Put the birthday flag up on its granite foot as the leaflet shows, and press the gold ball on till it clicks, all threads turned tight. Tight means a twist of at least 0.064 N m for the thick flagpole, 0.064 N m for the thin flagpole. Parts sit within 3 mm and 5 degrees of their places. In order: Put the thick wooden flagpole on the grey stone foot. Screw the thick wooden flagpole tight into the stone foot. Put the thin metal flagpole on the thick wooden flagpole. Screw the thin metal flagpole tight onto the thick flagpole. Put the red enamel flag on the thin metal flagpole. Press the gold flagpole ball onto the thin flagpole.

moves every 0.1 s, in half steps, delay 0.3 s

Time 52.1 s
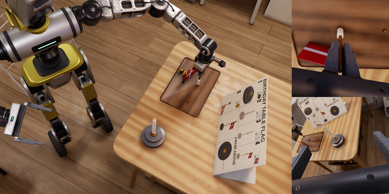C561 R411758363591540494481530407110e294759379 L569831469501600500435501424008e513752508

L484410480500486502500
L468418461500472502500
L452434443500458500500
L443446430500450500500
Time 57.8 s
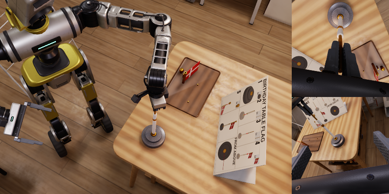C561 R411758363591540494481530407110e294759379 L509781395500600499497501600008e514739466

L501504502500622500500
L502504500500622500500e500494506
L502504500500614500500
L502504500500572500500
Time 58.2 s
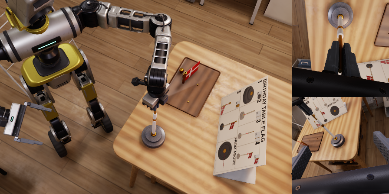C561 R411758363591540494481530407110e294759379 L509781395500600500577500564008e514740466

L502504500500528500500
hold
hold
L500500500500500500500
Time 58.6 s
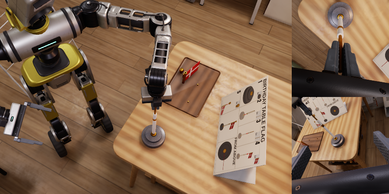C561 R411758363591540494481530407110e294760379 L509781395500600500600500504008e514739466

hold
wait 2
L500500500500500500510
L500500500500500500509
L500500500500496500500
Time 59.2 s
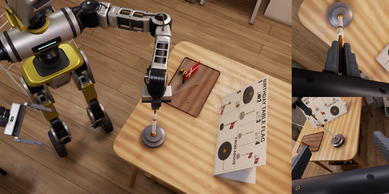C561 R411758363591540494481530407110e294760379 L509781395500600500600500503008e514739466

L500502500500458500500
L500502500500410502500
L500502500500384502500
L500502500500378500500
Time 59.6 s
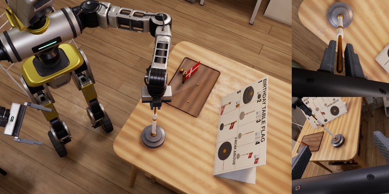C561 R411758363591540494481530407110e294760379 L509781395500600500599500515017e514739466

L500500500500378500500
L500500498500378500500
L500500500500376500500
L500500500501376502500e500492502
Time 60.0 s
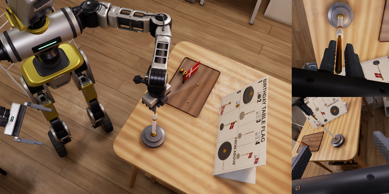C561 R411758363591540494481530407110e294760379 L509782395500600499553501585017e514739466

L500500500500378502500
L500500498500378500500
L500500500502378500500
L500500500502378500500
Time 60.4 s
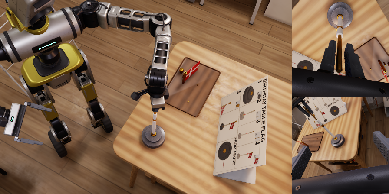C561 R411758363591540494481530407110e294760379 L509782395499600499466500594017e514738466

L500500500500376500500
L500500500500376500500
L500500500500378500500
L500500500500378500500
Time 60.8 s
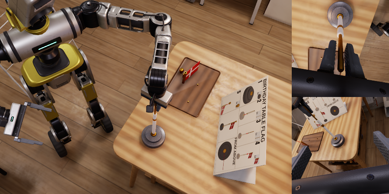C561 R411758363591540494481530407110e294760379 L509782395500600500405500532017e514739466

L500500498500378500500e500496500
L500500500500378502500
L500500500500378502500
L500502500502376500500
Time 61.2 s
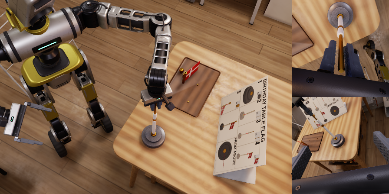C561 R411758363591540494481530407110e294760379 L509782395500600500416500445017e514739466

L500500500502376500500e499494496
L500500500500378500500
L500498500500378500500
L500500500500378500500
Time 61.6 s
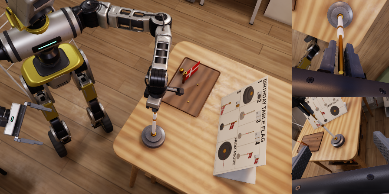C561 R411758363591540494481530407110e294759379 L509782395499600500491500400017e514738466

L500500498501378502500
L500500500500380502484
L500500500500418500500e500492502
L500500500500466500500
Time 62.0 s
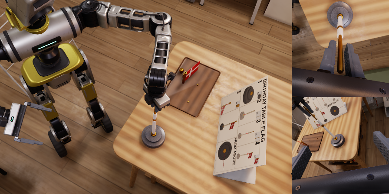C561 R411758363591540494481530407110e294759379 L509782395500600499572500431017e514738466

hold
L500500500500502500500
L500500500500538500500
L500500500500586500500
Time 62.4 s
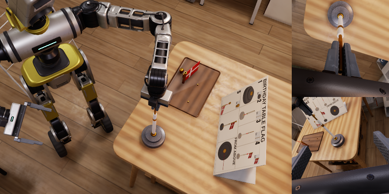C561 R411758363591540494481530407110e294760379 L509782395499600499592500462007e514737466

L500500500500612498500
L500500500500618498500
L500500500500620498500
L500500500498620500500
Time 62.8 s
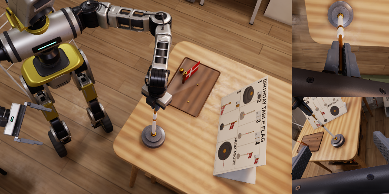C561 R411758363591540494481530407110e294760379 L509782395499600499562500421008e514738466

L502500500498618500500
L500500498499618498500
L500500498499618498500e500498500
L500500500498620500500
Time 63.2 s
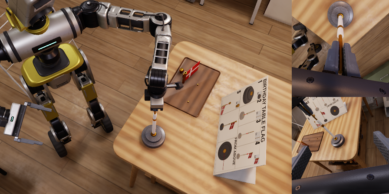C561 R411758363591540494481530407110e294760379 L509782395499600500479500402008e514738466

L500502500498620500500
L500502500498620500500
L500502498498618500500
L500502498498618500500
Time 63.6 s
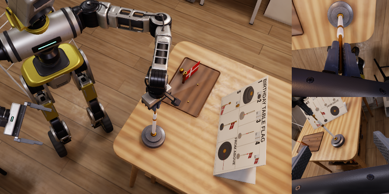C561 R411758363591540494481530407110e294760379 L509782395499600500412500453008e514738465

L500502500498618501500e501496504
L500502500498620501500
L500502500498620501500
L500502500498618501500
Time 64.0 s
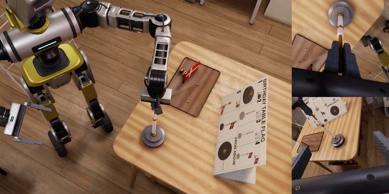C561 R411758363591540494481530407110e294760379 L509782395500600501407500537008e514739465

L500502500498618501500
L500502498500620502500
L500502498500620502500
L500502500500618502500
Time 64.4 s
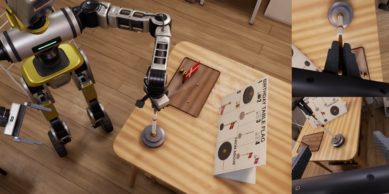C561 R411758363591540494481530407110e294760379 L509782395500600500469500595008e514739466

L500502500500618502500
L500502500500620502500e500496500
L500502500500620500500
L500502500500616500500
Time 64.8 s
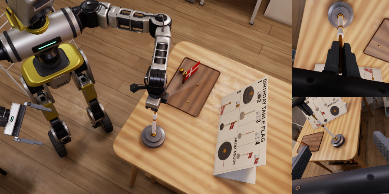C561 R411758363591540494481530407110e294760379 L509782395500600500553500585008e514740466

L502502500500580500500
hold
L500502500500506500500
hold
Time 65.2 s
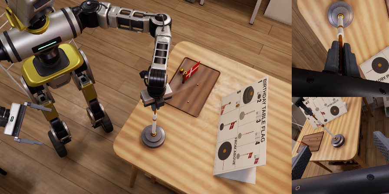C561 R411758363591540494481530407110e294760379 L509782395500600499597500524008e514739466

L500502498500500500510
L500502498500500500509
hold
hold
L500498500500496500500
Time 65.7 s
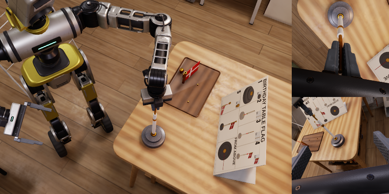C561 R411758363591540494481530407110e294760379 L509782394500600499598500521017e514739466

L500498500500460500500
L500500500500414502500
L500500500500386502500
L500500500502380500500
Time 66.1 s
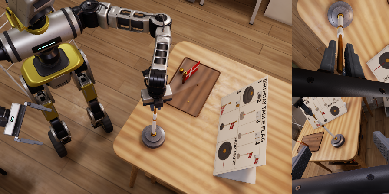C561 R411758363591540494481530407110e294760379 L509782394500600499595500532017e514739466

L500500500502380500500
L500500500500380500500e500494500
L500500500500380500500
L500500500500380500500
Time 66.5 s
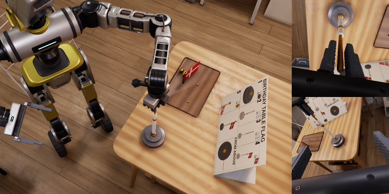C561 R411758363591540494481530407110e294760379 L509782394500600500538500592017e514740465

L500500500500378502500
L500500500500378500500
L500500502500380500500
L500500500500380500500e500496500
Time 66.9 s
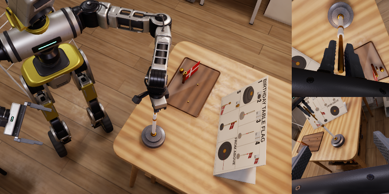C561 R411758363591540494481530407110e294760379 L509782394500600500453500588017e514739466

L500500500500380502500
L500500500500380502500
L500500500502380500500
L500500500502378500500
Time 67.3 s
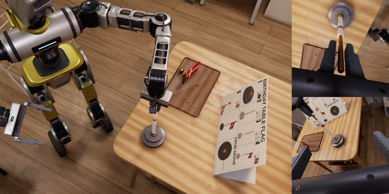C561 R411758363591540494481530407110e294760379 L509782394500600499402500519017e514739466

L500500500500378500500e500494500
L500500500500380500500
L500500500500380500500
L500500500500380500500
